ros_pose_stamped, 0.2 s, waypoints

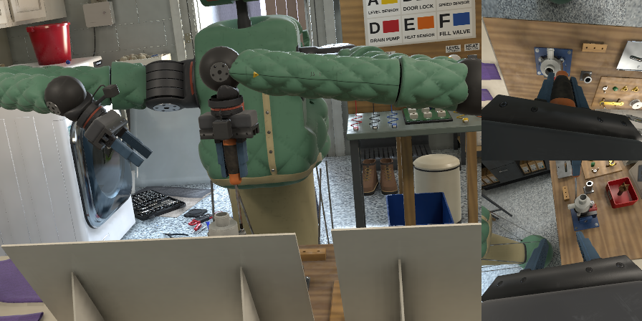R 553 -190 244, 0 71 -71, 100 0 0, 55. L 625 24 216, 0 0 -100, 21 98 0, 29. Camera 1869 259 584, -95 -17 -27, -14 98 -12
right_pose: {position: {x: 0.5528, y: -0.1903, z: 0.2435}, orientation: {x: -0.654, y: -0.653, z: -0.271, w: 0.270}}
right_gripper: {position: 0.0551}
left_pose: {position: {x: 0.6247, y: 0.0242, z: 0.2157}, orientation: {x: -0.107, y: -0.994, z: 0.001, w: 0.001}}
left_gripper: {position: 0.0289}

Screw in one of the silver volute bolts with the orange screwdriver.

right_pose: {position: {x: 0.5526, y: -0.1907, z: 0.2433}, orientation: {x: -0.654, y: -0.652, z: -0.271, w: 0.271}}
left_pose: {position: {x: 0.6253, y: 0.0247, z: 0.2181}, orientation: {x: -0.418, y: -0.908, z: -0.001, w: 0.001}}
left_gripper: {position: 0.0000}
